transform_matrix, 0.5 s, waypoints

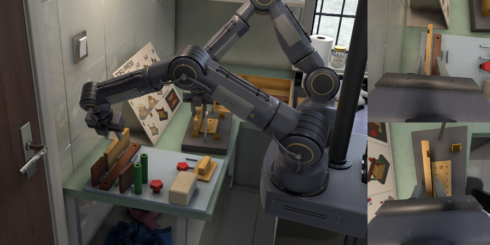R 480 -198 885, 6 -32 -95, -98 -21 1, 29. L 659 133 914, 6 -55 -83, -99 -11 0, 36. Base. Camera 2 1231 1598, 32 -84 -45, -93 -37 3
right matrix: 0.199 -0.978 0.060 0.480 -0.925 -0.207 -0.319 -0.198 0.325 0.008 -0.946 0.885; gripper: 0.029
left matrix: 0.088 -0.994 0.061 0.659 -0.827 -0.107 -0.552 0.133 0.556 -0.001 -0.831 0.914; gripper: 0.036
base: 0.000 0.000 0.000

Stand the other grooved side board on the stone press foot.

right matrix: 0.198 -0.978 0.060 0.480 -0.925 -0.207 -0.318 -0.198 0.324 0.007 -0.946 0.885
left matrix: 0.089 -0.994 0.060 0.663 -0.826 -0.107 -0.553 0.105 0.556 -0.001 -0.831 0.870
